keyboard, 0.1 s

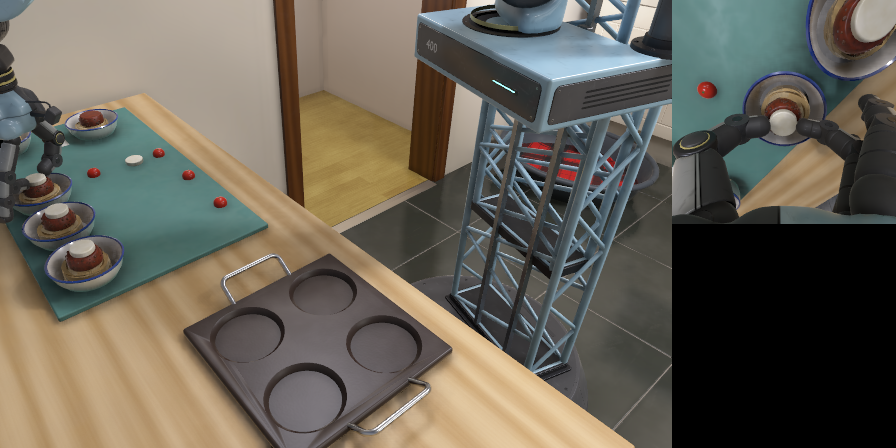R -552 507 839, 0 100 -1, -30 0 -95, 30, tips 0 -28 157, 30 100 173, 0 25 160, -30 100 174. Base. Camera 552, 0 59 81, 100 1 0

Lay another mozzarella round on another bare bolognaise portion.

> r2 z2 middle 0 1 0
